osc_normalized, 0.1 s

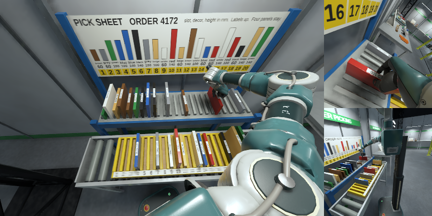R 460 -614 993, 9 -4 -99, -40 -92 0, 2, tips 15 35 124, 16 61 125, 6 43 70, -10 40 62, -21 39 56. Base. Head -26 52. Camera 121 -40 1578, 55 -27 -79, -44 -90 0

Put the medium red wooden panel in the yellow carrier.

[-0.067, 0.029, 0.066, 0.000, 0.000, 0.000, 1.00, 0.000, 0.000, 0.000, 0.000, 0.000, 0.000, 0.000, 0.001, -0.010, 0.000, 0.000, -0.010, 0.000, 0.000, 0.000, 0.000, 0.000, 0.000, 0.000, 0.000]
